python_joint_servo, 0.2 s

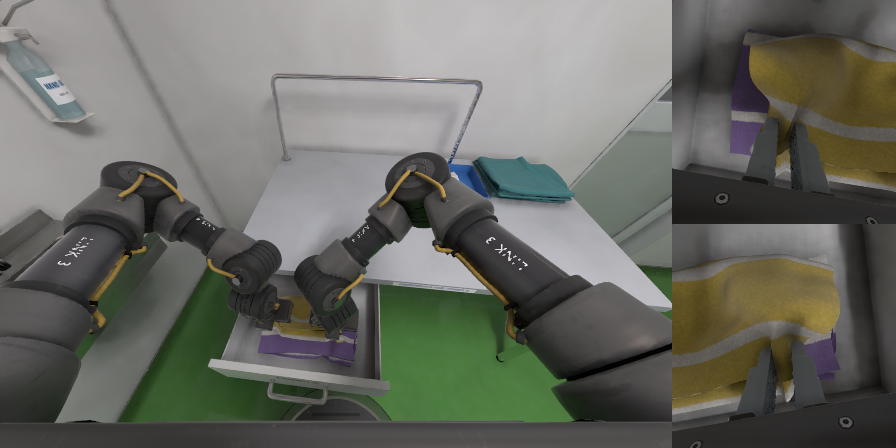R joints 88 -14 -122 113 -68 -22 43, 347 1 764, 18 -2 -98, -11 -99 0, 15. L joints 85 18 -123 129 -67 -35 12, 368 163 764, 18 -2 -98, -11 -99 0, 13. Torso joints 706. Base. Head 0 47. Camera 130 0 1402, 68 0 -73, 0 -100 0
right.servo_j([1.528, -0.236, -2.136, 1.977, -1.193, -0.385, 0.743])
right.gripper.move(0.015)
left.servo_j([1.482, 0.306, -2.150, 2.253, -1.176, -0.614, 0.214])
left.gripper.move(0.013)
torso.move(0.706)
base.move(0.000, 0.000, 0.000)
head.move(-0.001, 0.822)

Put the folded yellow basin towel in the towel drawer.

right.servo_j([1.493, -0.270, -2.166, 1.970, -1.207, -0.425, 0.783])
right.gripper.move(0.008)
left.servo_j([1.440, 0.291, -2.176, 2.259, -1.186, -0.686, 0.246])
left.gripper.move(0.008)
head.move(-0.003, 0.822)
